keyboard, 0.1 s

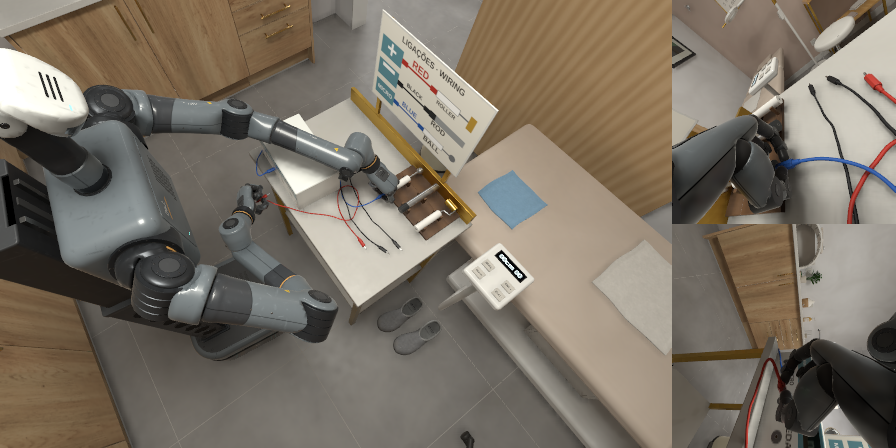R -236 966 517, 53 69 49, -52 -20 83, 0, tips 15 36 108, 25 57 109, 6 45 63, -14 43 56. L 161 997 540, 11 99 8, -82 4 57, 0, tips 15 -35 107, 25 -54 110, 6 -45 63, -14 -43 56. Base. Camera 1827, 0 92 40, 100 0 0

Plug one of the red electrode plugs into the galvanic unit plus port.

R> d4 r3 w14 e2
